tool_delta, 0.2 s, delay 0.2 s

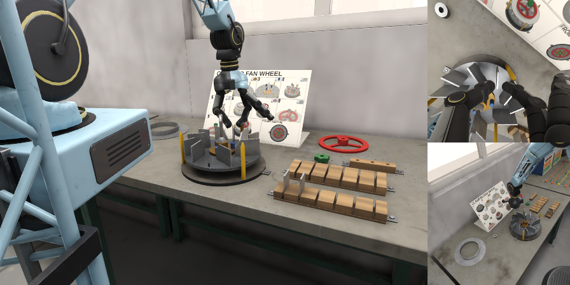R 53 275 931, 4 100 1, 100 -4 4, 13, tips 0 -20 176, 30 116 165, 0 17 178, -30 122 159. Base. Camera 400, -2 35 94, 100 6 0

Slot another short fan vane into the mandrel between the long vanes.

R432535480502500515500t500500500i500506495m500500500r500503498 B500500500
